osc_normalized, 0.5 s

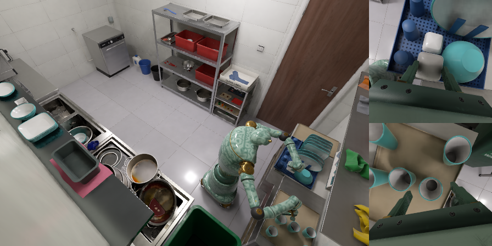R 460 -444 937, 6 -28 -96, -97 -23 1, 97. L 567 59 904, 18 43 -88, 92 -39 0, 58. Base. Camera -202 -1011 2499, -19 62 -76, 95 30 1

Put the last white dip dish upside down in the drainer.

[0.000, 0.000, 0.000, 0.000, 0.000, 0.000, -0.76, 0.010, 0.013, -0.023, 0.000, 0.000, 0.000, 0.12, 0.000, 0.000, 0.000]
